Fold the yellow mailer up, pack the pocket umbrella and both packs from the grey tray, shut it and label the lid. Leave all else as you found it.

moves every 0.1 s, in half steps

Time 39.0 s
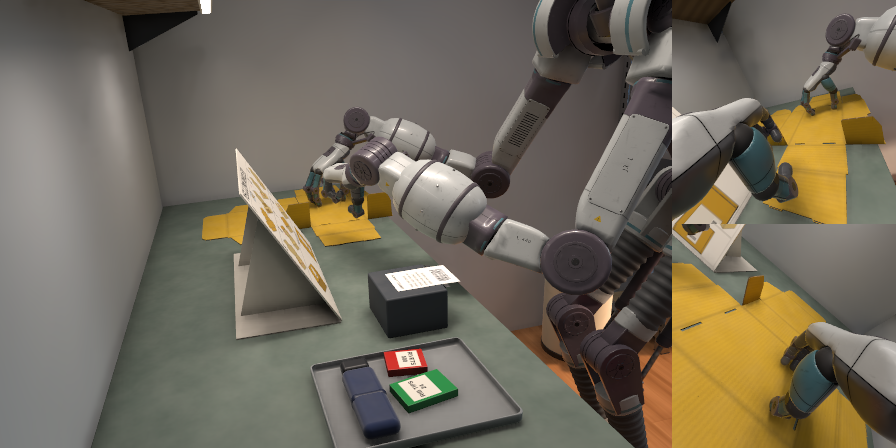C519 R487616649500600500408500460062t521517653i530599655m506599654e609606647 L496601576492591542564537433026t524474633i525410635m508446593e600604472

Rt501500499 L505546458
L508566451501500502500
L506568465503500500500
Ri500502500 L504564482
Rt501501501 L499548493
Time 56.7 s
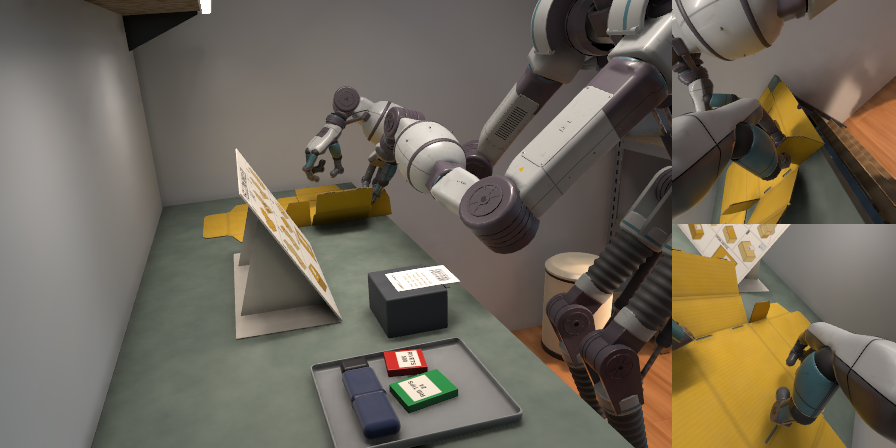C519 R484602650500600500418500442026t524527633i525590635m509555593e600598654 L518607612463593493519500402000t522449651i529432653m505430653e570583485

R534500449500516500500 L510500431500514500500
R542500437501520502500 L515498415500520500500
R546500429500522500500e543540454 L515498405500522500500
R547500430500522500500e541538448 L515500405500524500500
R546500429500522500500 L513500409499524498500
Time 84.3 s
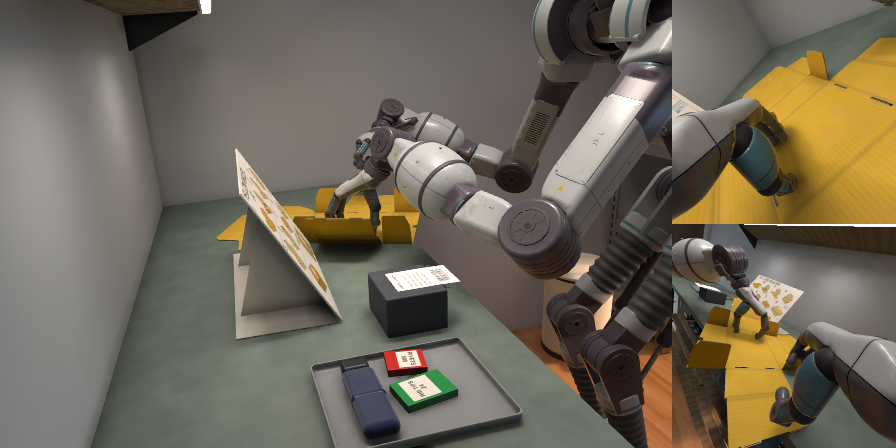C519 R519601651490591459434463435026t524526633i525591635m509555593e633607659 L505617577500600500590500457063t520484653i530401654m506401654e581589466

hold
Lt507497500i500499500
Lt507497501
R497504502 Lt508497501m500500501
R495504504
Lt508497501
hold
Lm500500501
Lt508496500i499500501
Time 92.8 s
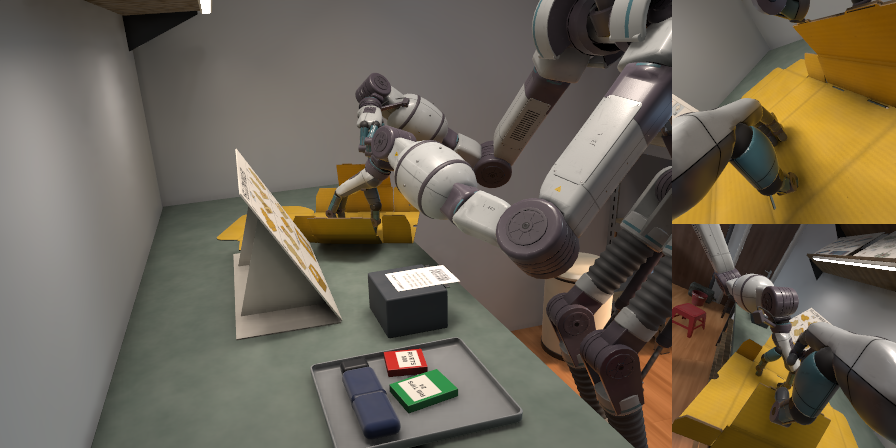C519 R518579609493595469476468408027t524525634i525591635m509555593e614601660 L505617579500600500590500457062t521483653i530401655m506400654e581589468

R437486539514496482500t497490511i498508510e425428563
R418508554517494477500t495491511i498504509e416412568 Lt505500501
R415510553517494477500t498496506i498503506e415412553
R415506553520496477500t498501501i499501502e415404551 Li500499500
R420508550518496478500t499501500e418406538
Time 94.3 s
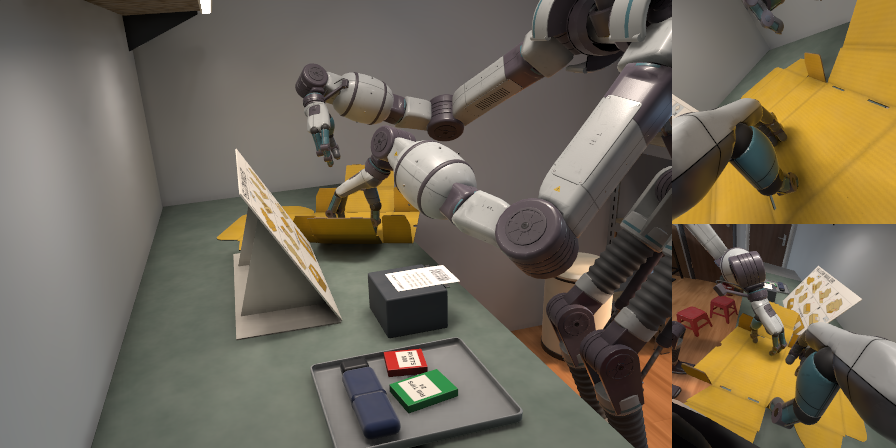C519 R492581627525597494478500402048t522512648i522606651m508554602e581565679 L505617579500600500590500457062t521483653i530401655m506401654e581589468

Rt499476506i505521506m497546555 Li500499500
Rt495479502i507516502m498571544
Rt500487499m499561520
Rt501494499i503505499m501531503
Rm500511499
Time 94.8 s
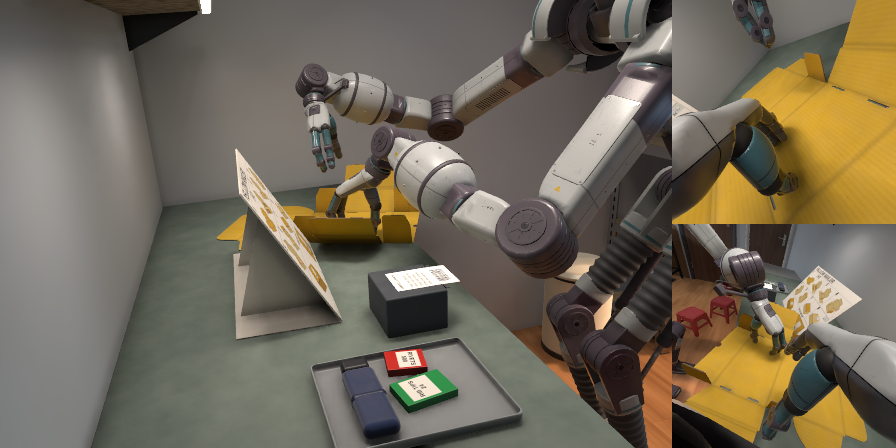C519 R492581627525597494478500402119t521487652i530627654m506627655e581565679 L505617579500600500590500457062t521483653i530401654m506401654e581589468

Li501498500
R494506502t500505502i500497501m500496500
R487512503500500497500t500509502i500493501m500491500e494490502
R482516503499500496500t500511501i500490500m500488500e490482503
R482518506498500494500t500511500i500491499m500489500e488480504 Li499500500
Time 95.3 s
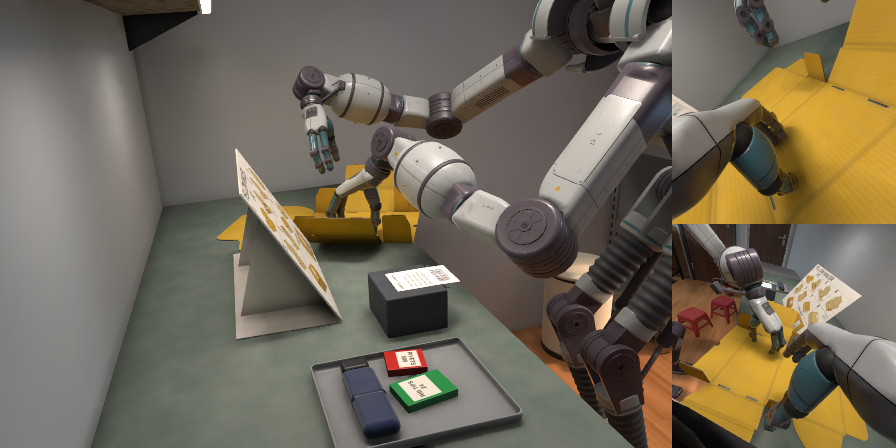C519 R490582627527596494479500402101t522497654i530618655m506619655e580564679 L505617579500600500590500457063t521483653i531400654m506401654e581589468

R483520508498500494500t500510499i500492499m500489500e487486500
R482520506498500494500t500510500i500491500m500489500
R481518505499500496500t500510500i500490500m500489500 Li500501500
R484520505499500496500t500511500i500489500m500490500
R484520505501500494500t500511500i500489500m500490500 Lm499499501
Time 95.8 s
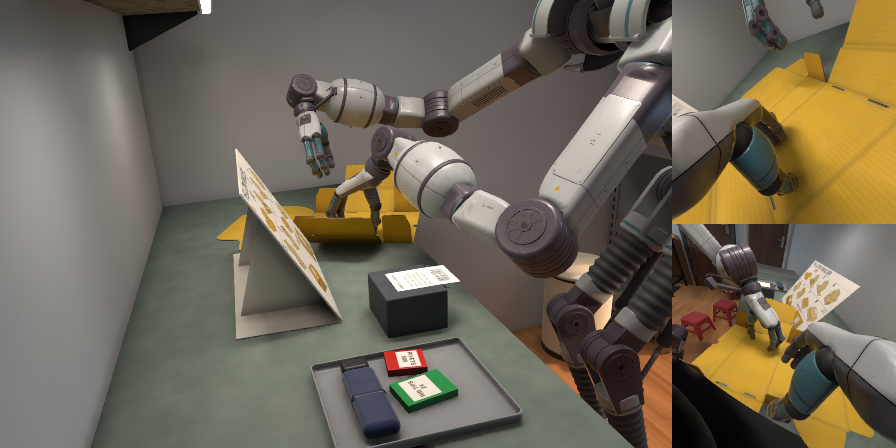C519 R487586628531595493479499402072t522511653i530605655m506603655e577562677 L505617579500600500590500457063t521484653i530400654m506401654e581589468

R484520505499500493500t500510500i500489500m500489500 Lt505499501
R484520505t500509500i500489500m500489500 Li500501500
R485522507499500496500t500509500i500489500m500489500 Li500501500m500499501
R486522505499500496500t500509500i500490500m500495500
R487522503498500494500t500509500i500495500m500495500
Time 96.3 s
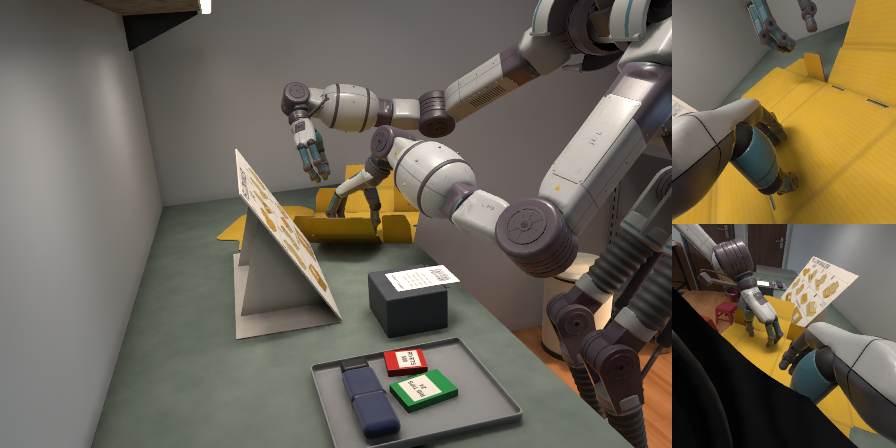C519 R484591629536593492479500402039t522527653i530586655m506587655e573561674 L505617579500600500590500457062t521483653i530401654m506401655e581589468

R488522501499500496500t500503500i500497500m500496500
R490524503499500496500t500503500
R492524503501500494500t500505499i500495499m500498499
R492526503499500493500t500501500i500499500m500499500
R496530501t500503500i500497500m500497500
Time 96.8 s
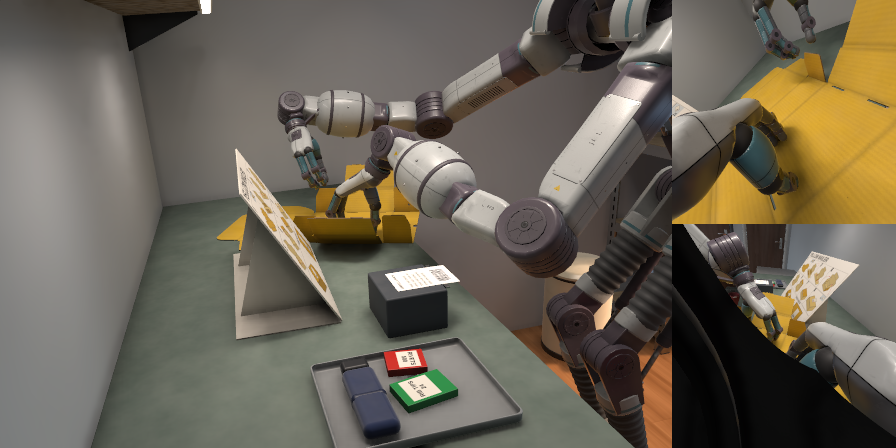C519 R482596630541591491479500402030t522533653i530582654m506583654e570561670 L505617579500600500590500457062t521483653i530401654m506401655e581589468

R500542500t500503500i500497500m500496500 Lt505500500
R504552499t500504500i500496500m500495500
R504556499t500504500i500496500m500495500
R504556499t500504500i500496500
R503554500t500504500
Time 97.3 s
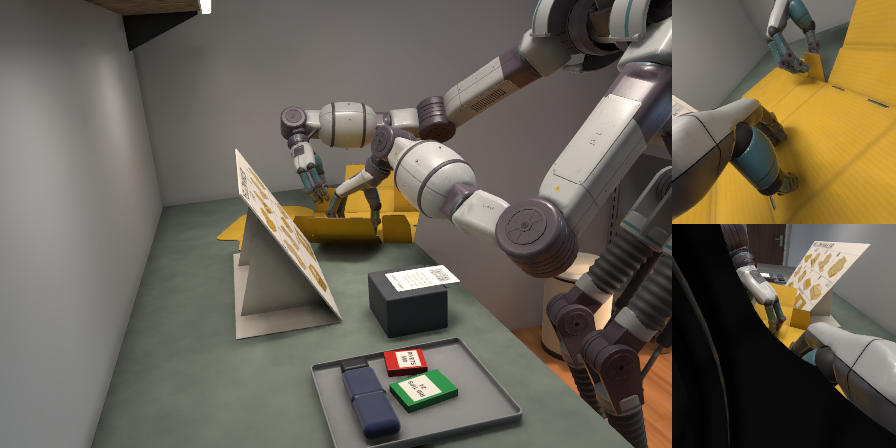C519 R483609629541591491479500402018t522538653i530576654m506576654e572565669 L505617579500600500590500457062t521483653i530401654m506401655e581589468

R503544500t500506498i500496499m500498499 Lm500498501
R500524500t499500500i500500501m500499500
Rt500502500i500499500
Rt501507498i500495498m500498499
Rt500500501i500497500m500498500
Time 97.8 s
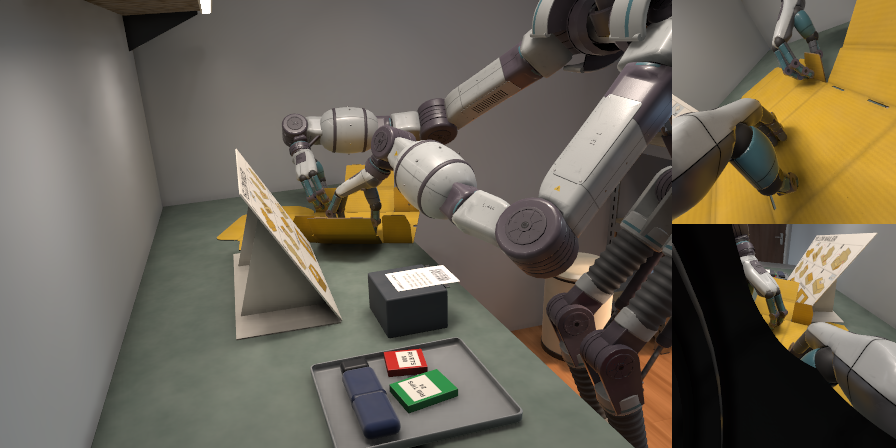C519 R484613629541591491479500402008t522545652i530572653m506574654e573567668 L505617579500600500590500457062t521483653i530401654m506401654e581589468

Rt499501501i500498501m500496501
Rt499500501i500499501m500497501
R498504501t500504500i500495500m500495500 Lt505500501
Rt500505500i500495500m500494500 Li500500501
Ri500495500m500495500
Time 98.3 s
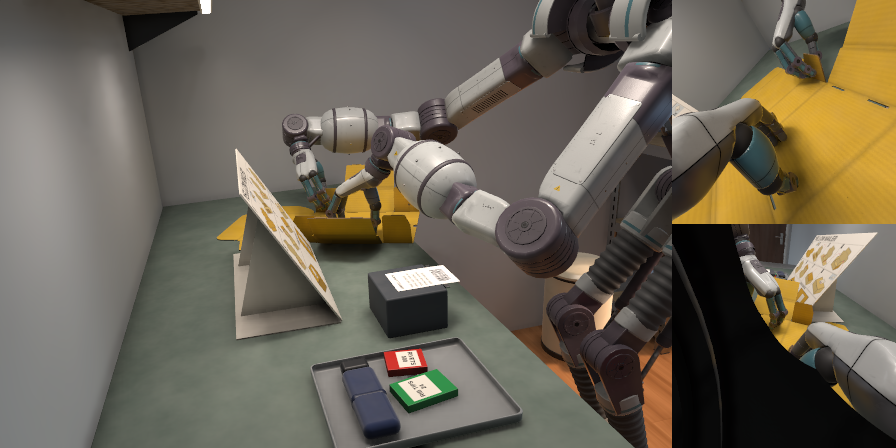C519 R484613629541591491479500402002t522546653i530568655m506568655e573567668 L505617579500600500590500457062t521483653i530401655m506401655e581589468

Rt500501500m500499500
Rt501512495i500492496m500496497 Lm500498500
Rt503525489i499484492m501492495 Li500500499
Rt504533485i499479490m501489494
hold
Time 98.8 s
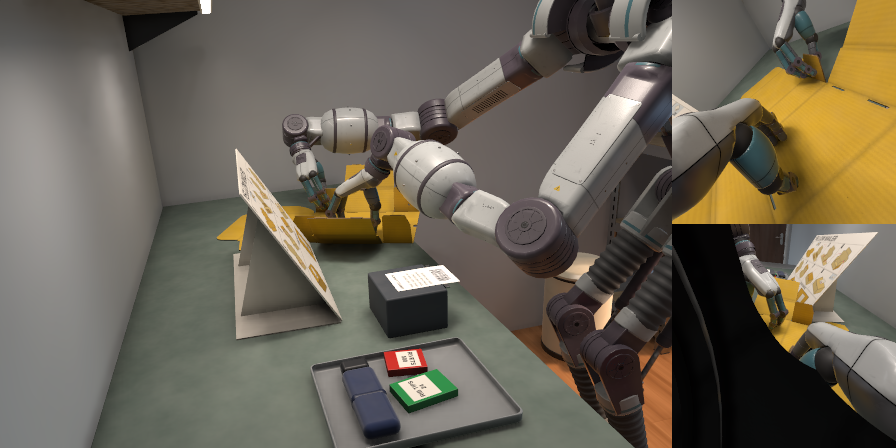C519 R484613629541591491479500402000t521549652i527566654m506566654e573567668 L505617579500600500590500457062t521483653i530401654m506400654e581589468

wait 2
Lt505501500
Lm500500501
hold
Li500500501
R494502505 L502522503
R486502511500498500500 L497514512500496500500
R476502521500496500500 L492504526500494500500
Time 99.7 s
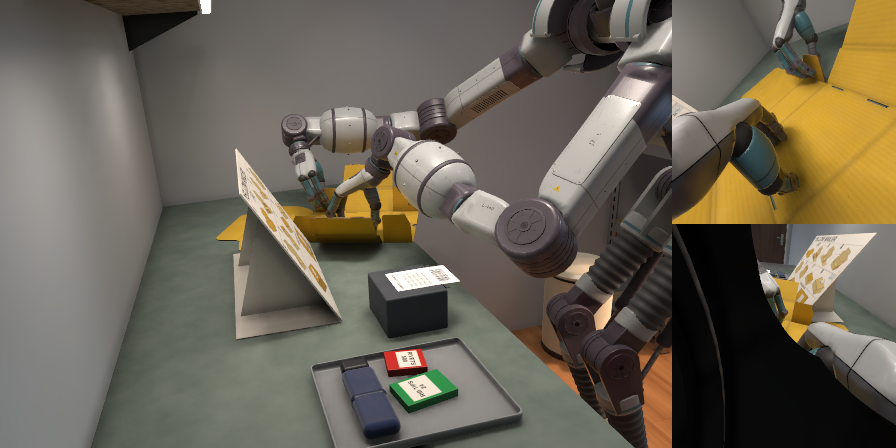C519 R483613630541591491480499402000t520549652i526566654m506567654e572566668 L505617580500600500591500458063t524484653i530401655m506401655e581589469

R464502535500492500500 L485502542500490500500
R457500546500490500500 L478502553500488500500t498500500
R452502550503488500500 L473502559500486500500t496500500
R454502546503488500500 L474502558500488500500
R463500537503490500500 L480502549500490500500t498500500e482494555
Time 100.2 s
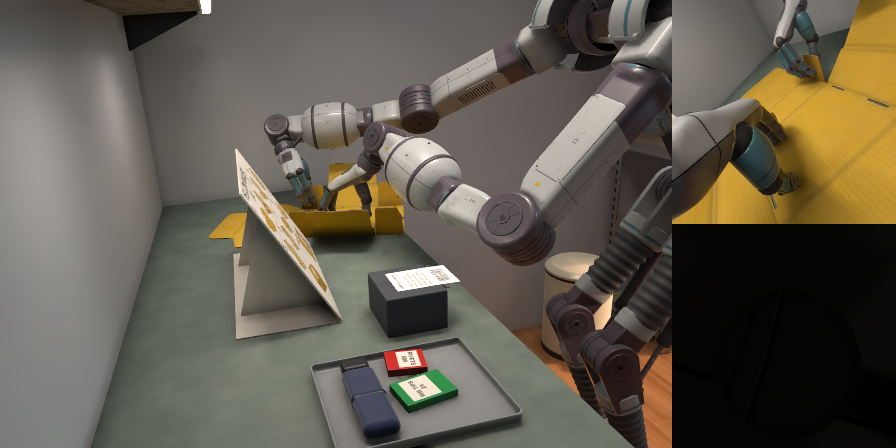C519 R472613641542590494488498401000t520549652i526566654m506567654e558554659 L499616594500600500594500467063t522484653i530401655m506400655e577590483

R472500526503492500500 L486504534500492500500
R484500515 L492514519
L498524507
L500526500t499499500i500500499m500500499
L502526499
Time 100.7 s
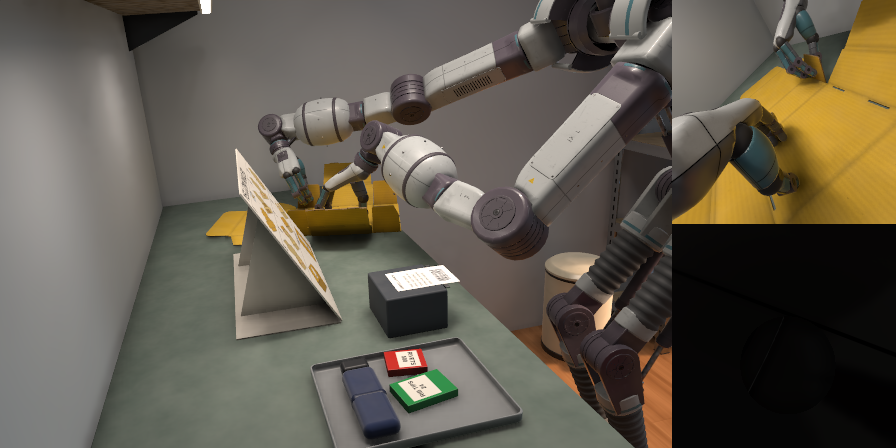C519 R470613643542591496491500400000t520549652i526566654m506567654e551546653 L498617597500600500595500470063t521484653i530401655m506401654e575589489

hold
hold
Ri502479490 Lm500500501
Lt500498500
R498500501501500507500
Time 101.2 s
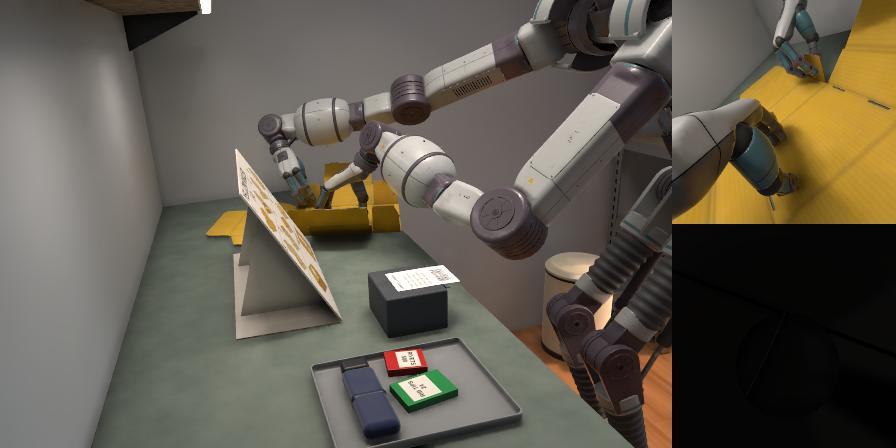C519 R470613644542591496491500400000t523548653i535564654m506566654e551546653 L498617597500600500595500470063t521484653i530401654m506401654e575589489

R504496502501498517500i495483492 L502526499498500501500i501500501
R510490503502498526500
R514488502503498533500e584554582
R517488499501498537500 Lt500497500m500499501
R520488500502500539500 Lm500499501
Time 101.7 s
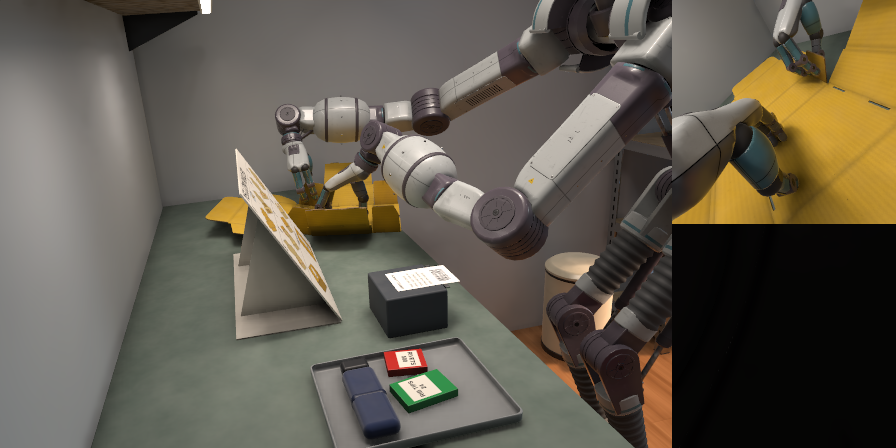C519 R472611643517599499492501400000t523548653i534565654m506566654e568558670 L498617597500600501595500470063t521485653i530401655m506401654e575589489

R520490500501500540500 Lt501496500
R520492500501500540500 L500526497
R520492500501498540500 Lt501496501m500498501
R522494498502498539500i494482491m500491495 Lt501495501
R522498498502498539500
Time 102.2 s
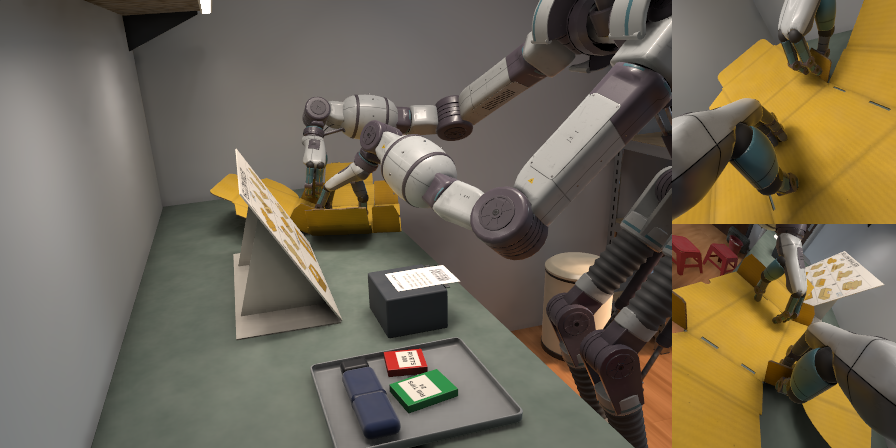C519 R476609643484599502492501400000t520548652i527565654m506566654e589567684 L498617597500600500595500470063t521484654i530401655m506401654e575589489

R522500498502498539500 L500526497i500499500
R520500500501500540500t507531485i504479490 Lt502495500
R520502497501500540500
R522504498502498542500
R523510497503498540500
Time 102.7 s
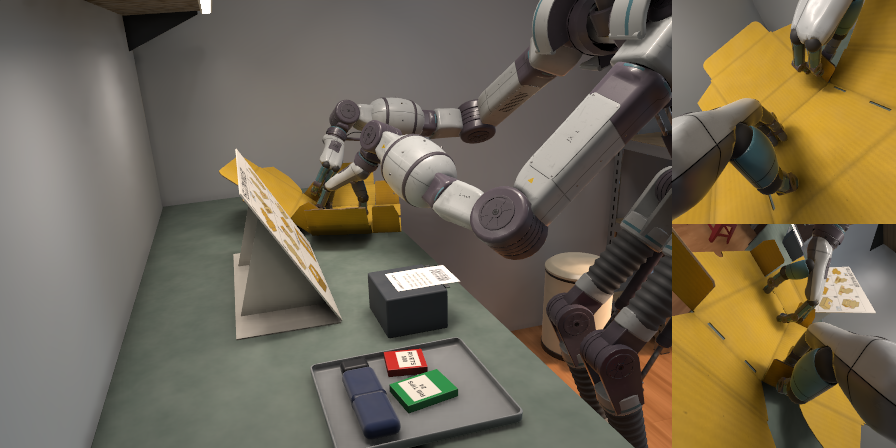C519 R480609643452588504492500400000t521548652i528565654m505566654e609572692 L498617597500600500595500469063t521484654i530401655m506401654e575589489

R522512498504500538500t506531486i501480491 Lm499498501
R514512499501500524500
Lt503495499
hold
R497508500 Li499500500
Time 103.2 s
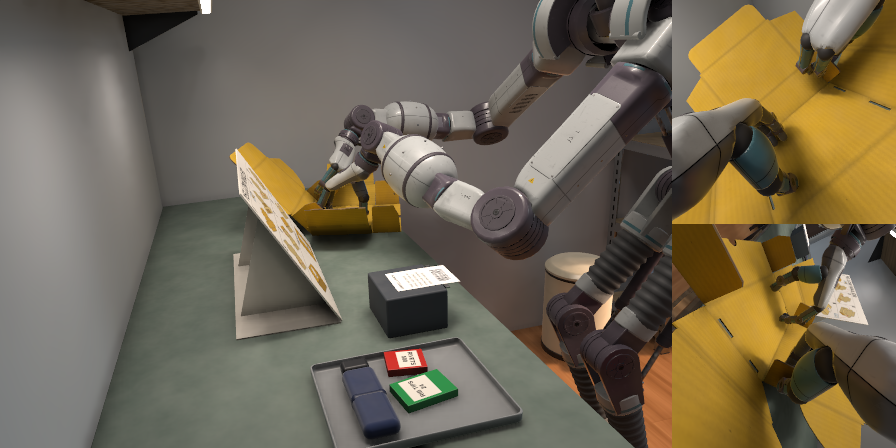C519 R482609643440580504492499400000t520548652i525565653m505566654e620575694 L498617597500600500595500469063t521484653i530401655m506401654e575589489

Ri504479490
L498504497
L498468497
L498442497496504505500t500497500i500504500m500503500e478478494
L503434500491514515500t499496501i501507500m500508500
L508452501486522521500t498494501i501510500m500511500
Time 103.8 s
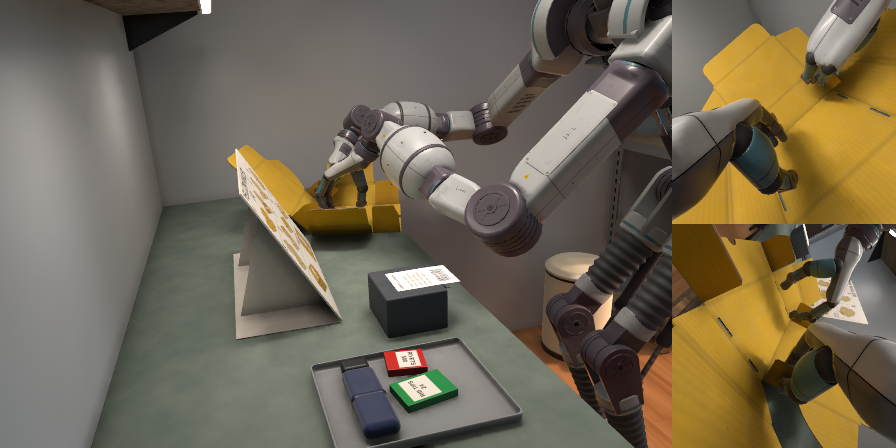C519 R482609643440580504492499400000t520548652i526565653m505566654e620575695 L498608597495600497594504466054t522478653i530404655m506403655e572586487

L510460503484526522500t499491501i500511500m500512500
L508464501483526523500t500496499i500504499m500503499
L510464497483526523500t501482496i500512498m501507498
L515466496484526522500t500499500i500502500m500504500
L517466492486526524500i500499500m500501500
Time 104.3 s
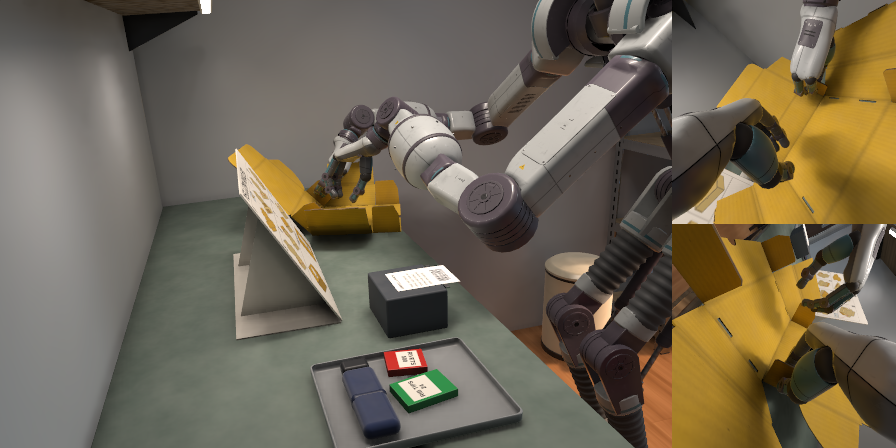C519 R482609643440580504492499400000t520548652i526565653m505566654e620575695 L500598596473595487582516444026t522463652i530418654m506416654e568580481

L520470490486526524500t500493499i500505499m500504499e487474460
L523472490484526522500t500501500i500500501m500501500e487472457
L525474486484526522500t500494499i500503500m500503500
L529478485484526522500t499505501i500497501m500499501
L531484481483526523500
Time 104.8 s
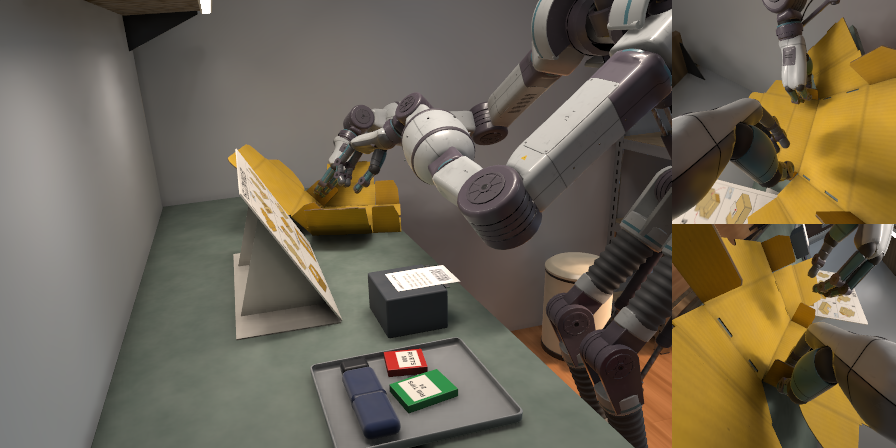C519 R482609643440580504492499400000t520548652i526565653m505566654e620575695 L505590593450585484563522425025t522463652i530418654m506418654e566574471

L534488481483526523500
L535494480484526522500
L534496479486526524500t500501500
L536500477486526524500e507478444
L536504477484526522500e508476445
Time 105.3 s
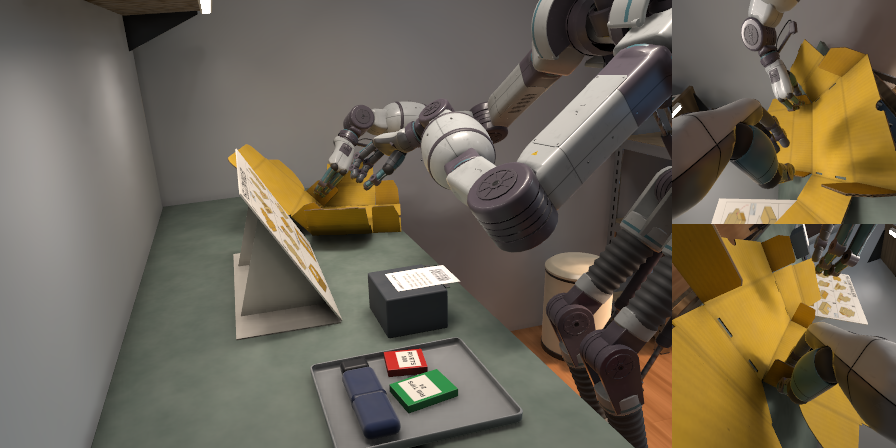C519 R482609643440580504492499400000t520548652i526565653m505566654e620575695 L513588588430570487539522410030t521467653i530416655m506417655e567570458

L534504476484526522500
L534508476483526523500
Rt506531486m501492496 L534510476483526523500
L534512476484526522500
L533516477484526522500
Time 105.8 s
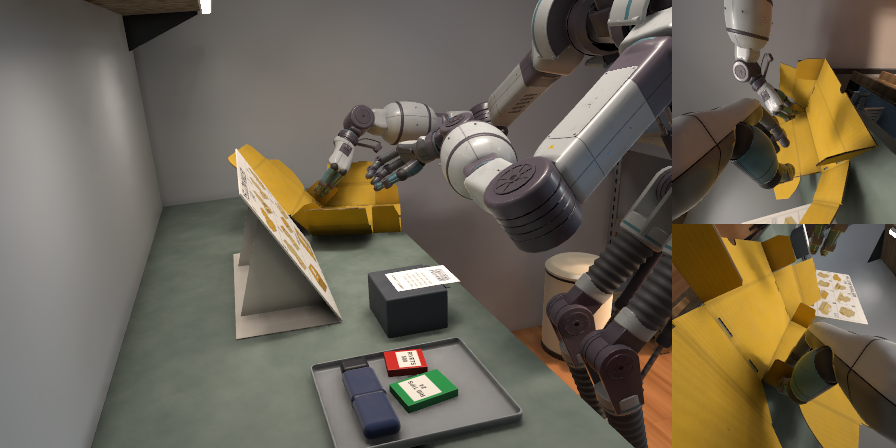C519 R482609643440580504492499400000t520548652i526565653m506566654e620575694 L521588582415553496513514402030t521467653i530416655m506417655e571565444

L530522477486526524500e522482450
L524528482484526525500e518482455
L516534485483526523500e518484461
L507540492486520518500t500497500i500504500m500504500e516494475
L495544496t500496500i500505500m500505500e513506487
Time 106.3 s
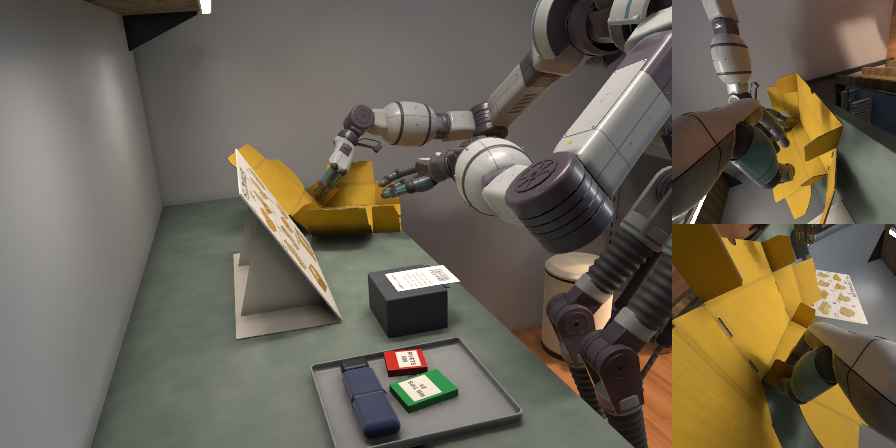C519 R482609643440580504492499400000t520548652i526565653m506566654e620575694 L526595578407535509491500400029t521467653i530417655m506417655e576562434

L488544501t500496500i500505500m500505500e510516500
L484546502t500496500i500505500m500504500e508518504
L484544502t500497500m500503500
L483544501t500501500i500501500m500501500
Ri503478489 L486534501t501495499i500504499m500503499
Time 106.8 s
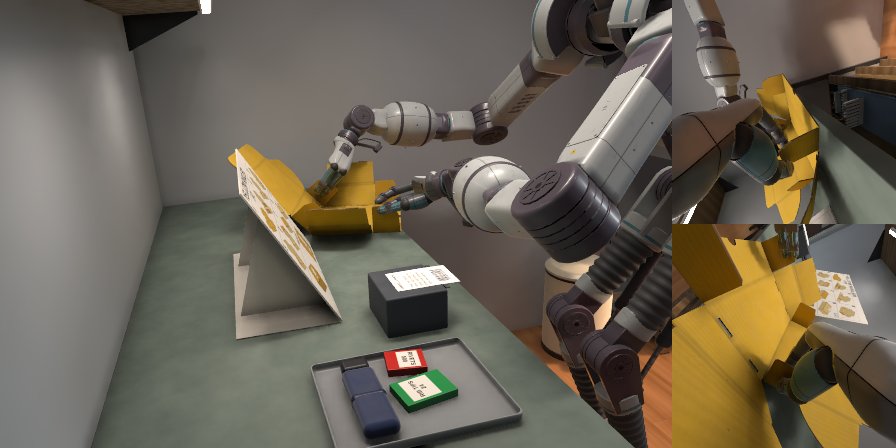C519 R482609643440580504492499400000t520548652i526565653m506566654e620575695 L523606579406534510490500401018t521462653i530424655m506424655e579566435

Lt500499500i500501500m500501500
Rt505531486i502479490 L498504501i500501500m500501500
Ri500481491 Lt500494499i500504499m500502500
Lt500499500i500503500m500503500
Lt500497500i500504500m500505500
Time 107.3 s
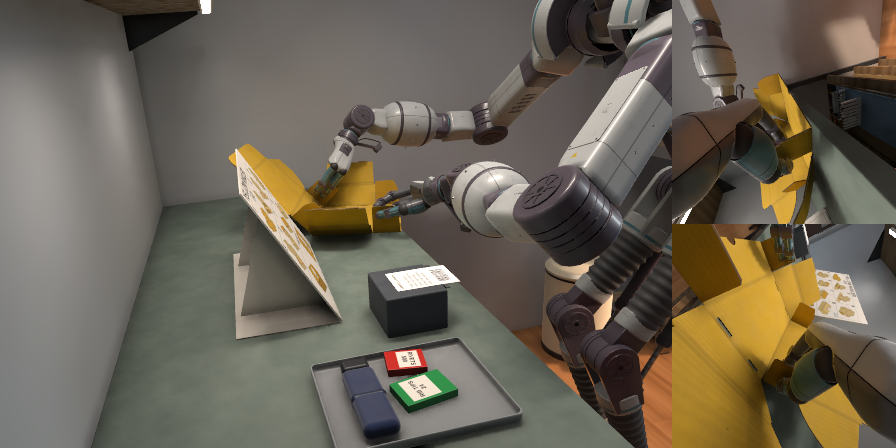C519 R482609643440580504492499400000t521548652i529565654m506566654e620575695 L522608579406534510490500401010t522458652i530428654m506426654e579567436

Lt500498501i500503501m500505500
Li500504500m500505500
Lt500496500i500505500m500505500
Lt500495500i500505500m500504500
Lt500499500i500502500m500501500
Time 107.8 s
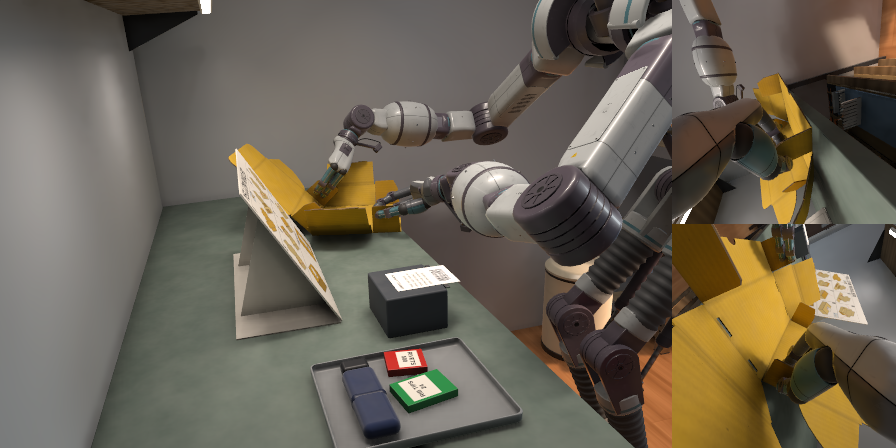C519 R482609643440580504492499400000t521548652i529565654m506566654e620575695 L522608579407534510490500401001t522455653i530433655m506434655e579567435

Lt501487496i499508496m500503498
Lt503475489i499516492m500507495
Lt504467484i499522489m501510494
Lt504469486
Lm501510495
Lt504469486i500522490
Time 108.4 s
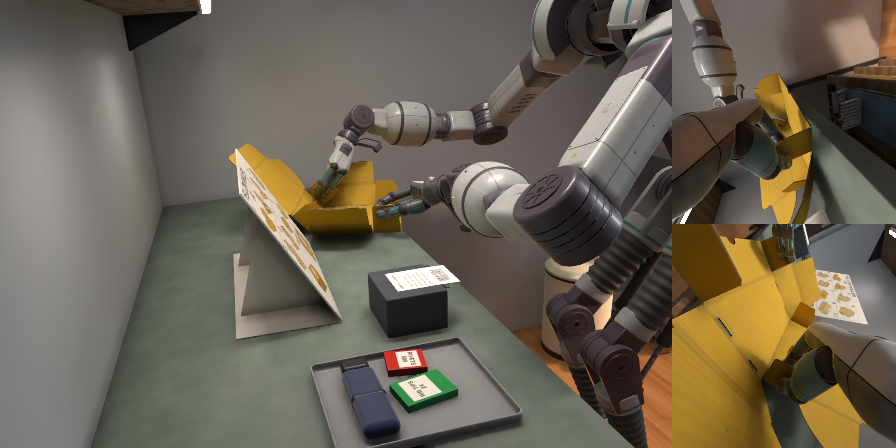C519 R482609643440580504492499400000t521548652i529565654m506566654e620575695 L522608579407534510490500401000t522452652i529434654m506435653e579567435

L497500500500500497500
L491498502499500486500
L484496505496500472500
L476496506495500464500
L475498504497500460500e437416511
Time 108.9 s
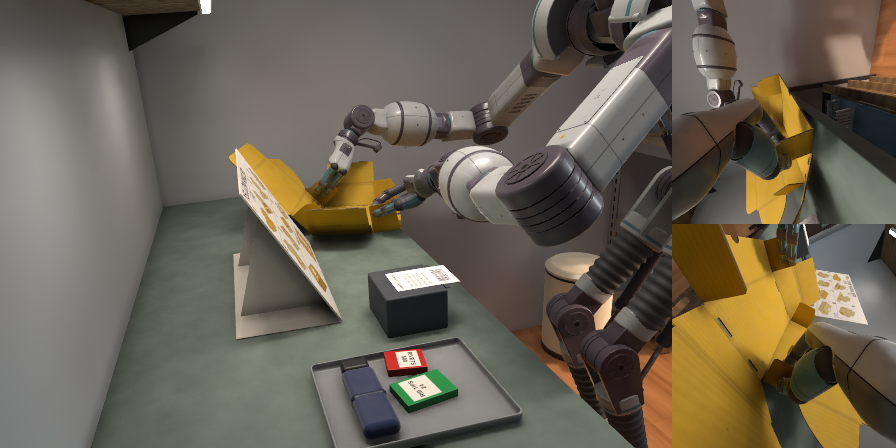C519 R482609643440580504492499400000t521548652i529565654m506566654e620575694 L520607579414551509489500401000t521452652i529435654m506435653e573560436

L474498502495500458500e439410512
L471500502495500458500e441408515
L470502503495500458500
L470504503497500457500
L470506503496500455500
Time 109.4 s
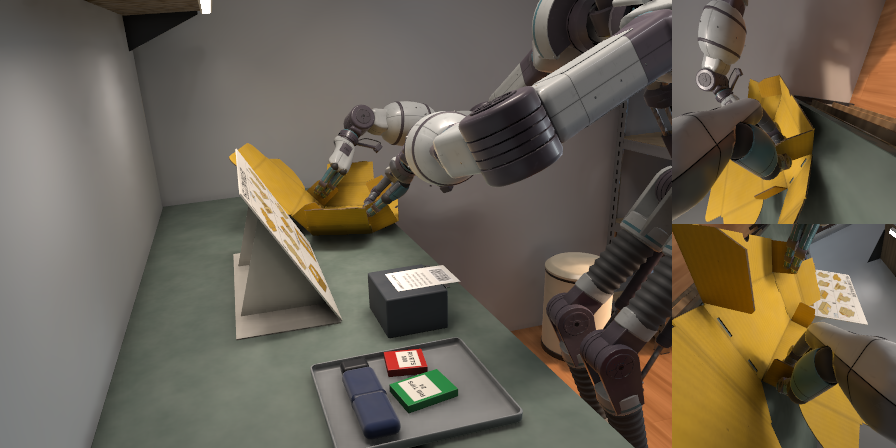C519 R482609643440580504492499400000t521548652i529565654m506566654e620575694 L515606580435576507489500401000t521452652i529435654m506435653e559538440

L471508505494500456500
L471510505494500456500
L472512504495500458500
L474514502497498460500
L474514502497498460500e469430552
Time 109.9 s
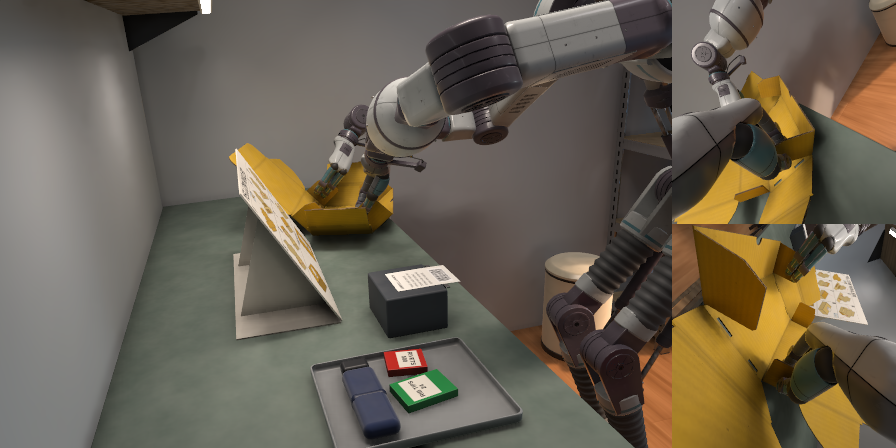C519 R482609643440580504492499400000t521548652i529565654m506566654e620575694 L510607581461592504489500401000t521452652i529435654m506435653e548513450

L473516501495498461500e481476540
L474518502497498460500e489522531
L477520503495500458500e494548528
L478520502495500458500e495554529
L478522502495500458500e495558536
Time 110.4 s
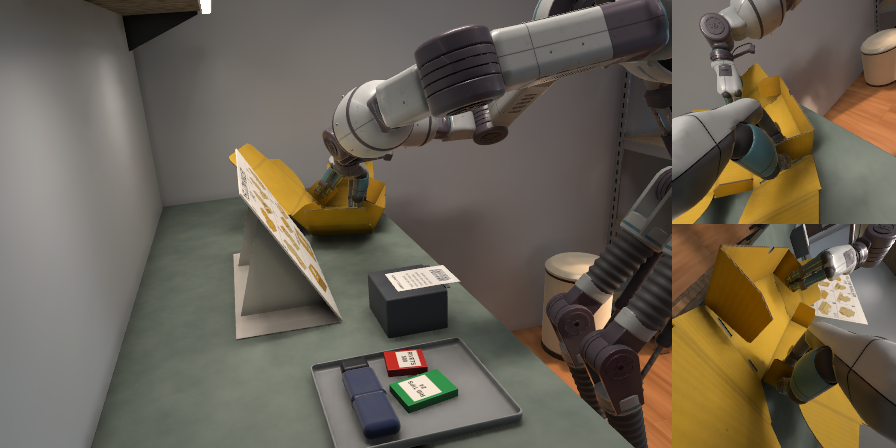C519 R482609643440580504492499400000t521548652i529565654m506566654e620575695 L505609581496600500489500401000t521452652i529435654m506435653e545515458

L480524503497500460500e493558543
L480524503497500460500e494554551
L481526502494500459500e493550559
L481524502494500459500e493548566
L483526501495500461500m501509496e493544569
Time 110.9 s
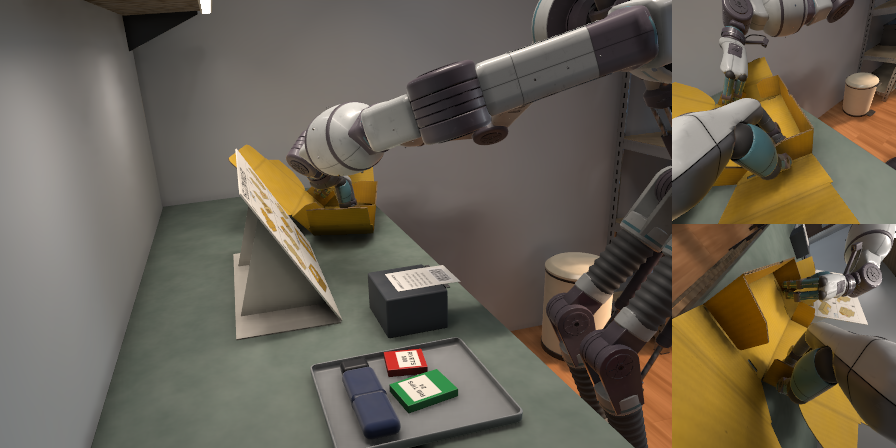C519 R482609643440580504492499400000t521548652i529565654m506566654e620575694 L502613581530595497490500401000t521452652i529435654m506435653e543528470

L488520501498500471500
L496514501
L500508500498500497500
Rt505531486i500481492m500491495
L502506499499500498500
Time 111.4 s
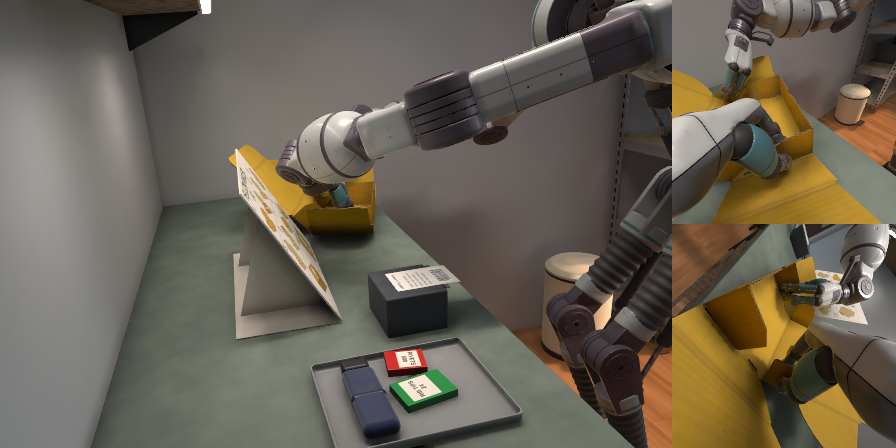C519 R482609643440580504492499400000t521548652i531565654m505566654e620575695 L501615581538592496490500401000t521452652i529435654m506435653e543531477

Ri499483492
Ri497485493m501492496
R503512500501500504500
R512514503503502518500i498483492m502492496
R521516504503504530500
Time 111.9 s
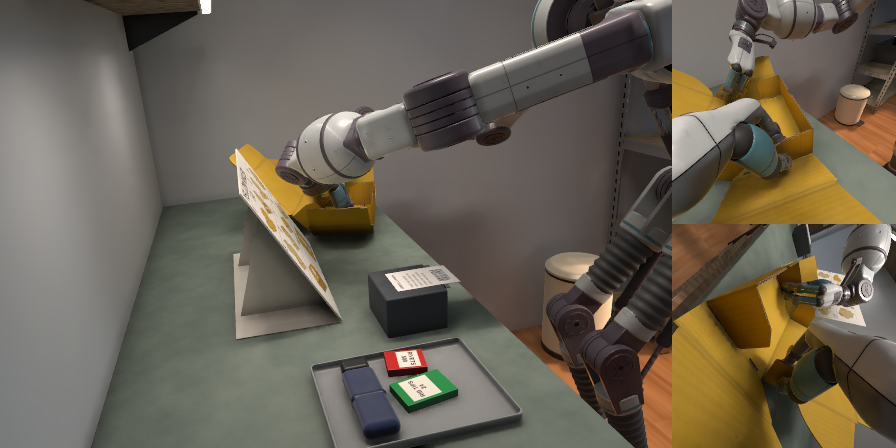C519 R483609643434575506491500400000t521549652i530566654m505567654e622575695 L501615581539592497490501401000t521452652i529435654m506435654e543532477

R522518503504502538500
R518520501504502538500i499481491m501490494
R516522501505502536500
R514520499507504535500t507530487i501479491 L500506500498500501500
R516518498506508531500i504477489 L503504500499500506500
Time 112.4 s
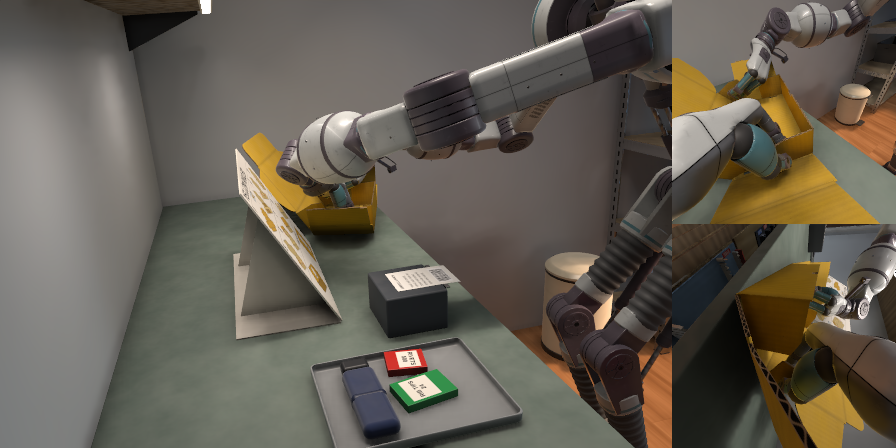C519 R486610643415552510489500401000t519549652i527566654m506567654e639582693 L501615581538593496490500401000t521452652i529435654m506434654e543532477

R516518498504510525500 L506502501500500510500
R514520499502510516500i501479490m500489494 L506502501501500512500
R513518500503508510500i501480491 L506504501501500512500
R511518501502506506500i500481492m501490495 L506506501501500512500
R510518500t508531486i500482492m501491496 L504506499501500512500
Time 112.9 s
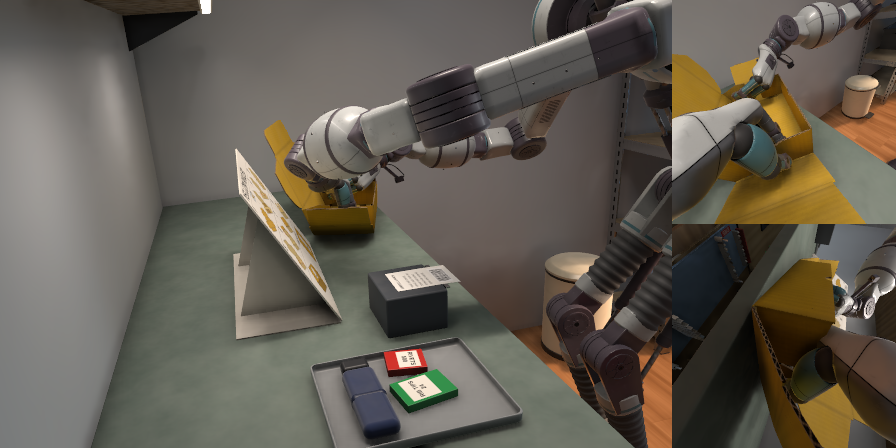C519 R489610643410541516482500402000t519549652i531565654m505566654e648588688 L502614581528596498490501401000t521452652i529435654m506434654e543529472

R510518500t509531486i500481491 L503506500501500507500
R510518500i496485493m501491495
hold
Ri501479490
L500508500
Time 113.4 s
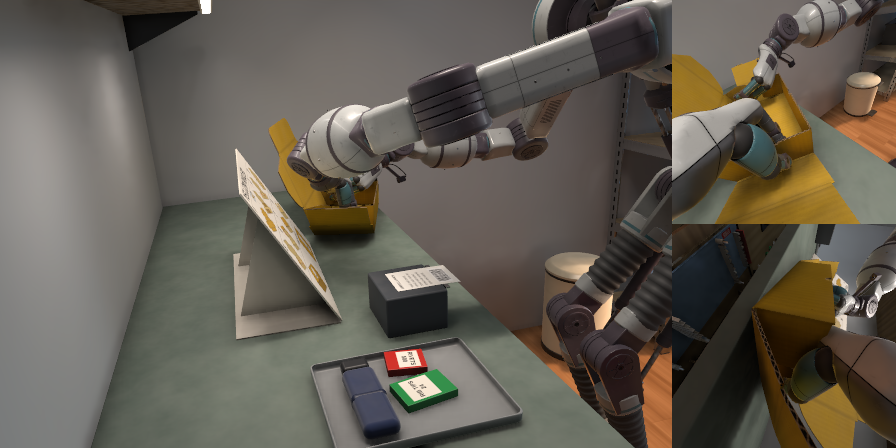C519 R490610643411542517482500402000t519549652i532566654m505567653e649588688 L502614582526596498490501401000t521452652i529435654m507434654e543529471

Rt510530487i499482492
Rt509531486i496486494
hold
R504518502t510531486i496484493
R507520499499500498500i498482491
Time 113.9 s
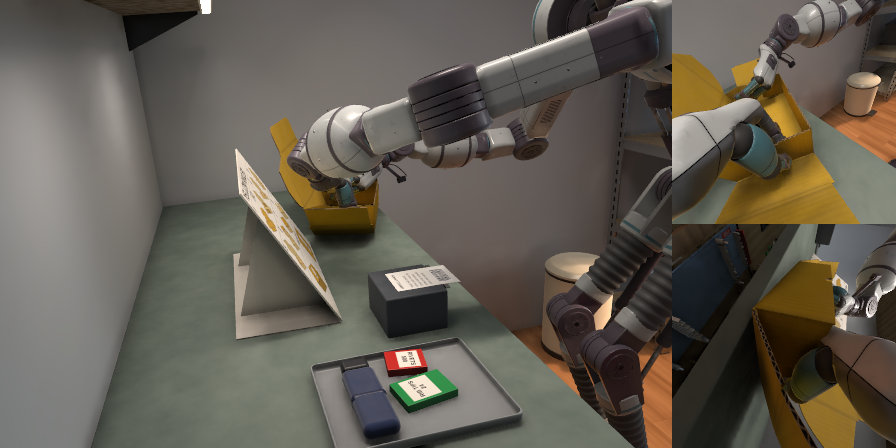C519 R490611643411542517482500402000t519549652i530566654m505567653e650588688 L502614582526596498490501401000t521452652i529435654m507434654e543529471

R510522500500500497500
R513522500t507530486i498479490m501490495
R512522499500498497500
R509522498
hold
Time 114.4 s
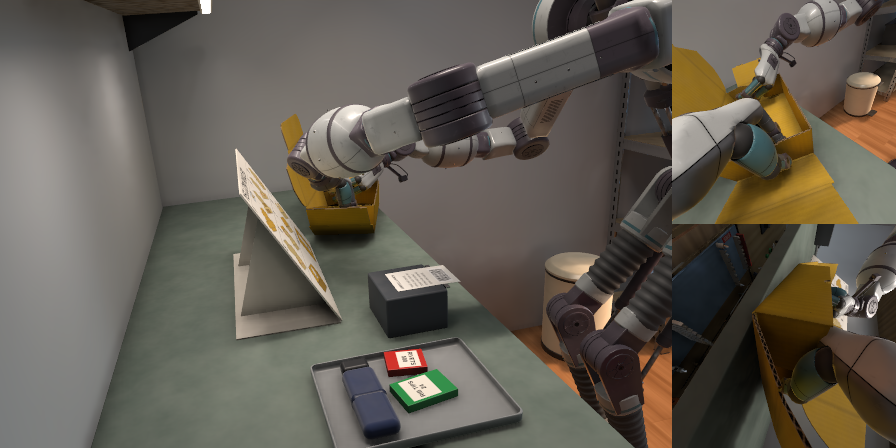C519 R491611643412544517482500402000t518549652i535565654m505566653e650588688 L502614582526597498490501401000t521452652i529435654m507434654e543529471

R506520501500500500500
hold
hold
R512524499502498506500
R516526498503498510500
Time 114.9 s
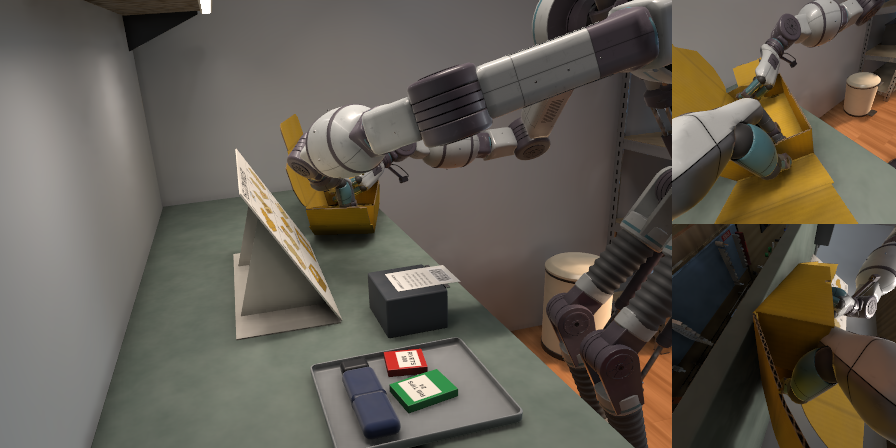C519 R492611643411542517481500402000t519549652i535565654m505566653e651588688 L502614581526597498490501401000t521452652i529435654m507434654e543529471

R516526498502498509500
hold
hold
R506522495500496500500
R506520498499496493500
